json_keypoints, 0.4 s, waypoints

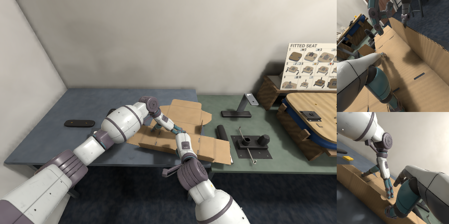R 579 -17 95, 51 5 -86, 85 9 51, 48, tips 21 11 152, 21 104 153, 8 54 93. L 711 83 4, 14 15 -98, 11 98 16, 119, tips 21 19 150, 33 -178 118, 3 -194 119. Base. Head 5 44. Camera 145 7 740, 72 6 -69, 9 -100 0
{"right": {"points": [517.5, -22.3, 197.7, 549.8, -19.5, 77.2, 607.9, -13.5, 112.2], "thumb": [20.8, 10.5, 152.3], "index": [21.1, 103.5, 153.0], "middle": [8.4, 54.4, 93.3]}, "left": {"points": [694.4, 65.8, 121.2, 718.9, 151.5, 14.9, 703.4, 15.2, -7.6], "thumb": [20.9, 18.5, 150.1], "index": [33.4, -178.5, 118.1], "middle": [2.6, -194.4, 119.3]}, "base": [0.0, 0.0, 0.000], "head": [0.086, 0.768]}

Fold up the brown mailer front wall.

{"right": {"points": [579.5, -48.0, 198.3, 612.1, -45.5, 80.3, 655.3, -40.7, 102.4], "thumb": [18.8, 18.7, 151.2], "middle": [8.4, 53.6, 92.7]}, "left": {"points": [694.1, 60.0, 99.5, 717.6, 156.9, 3.1, 702.9, 23.8, -34.1], "thumb": [21.4, 13.5, 151.9], "index": [38.9, -168.6, 128.6], "middle": [-0.4, -181.2, 133.8]}, "base": [-0.3, 0.1, 0.000]}
